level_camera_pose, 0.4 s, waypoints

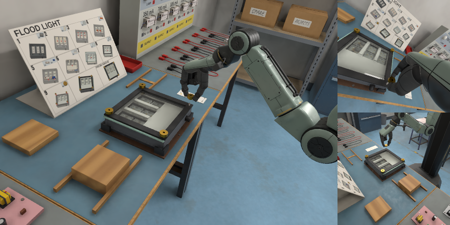R 141 470 810, 0 100 0, -76 0 66, 9, tips 20 37 149, 22 75 151, 8 55 76, -14 51 67. Base. Camera 576, 7 57 82, 99 -13 0
R535618452500600500424500566009t500500500i500500500m500500500r500500500 B500500500

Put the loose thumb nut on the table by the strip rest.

R514620486500600500424500566000t501516496i502485495
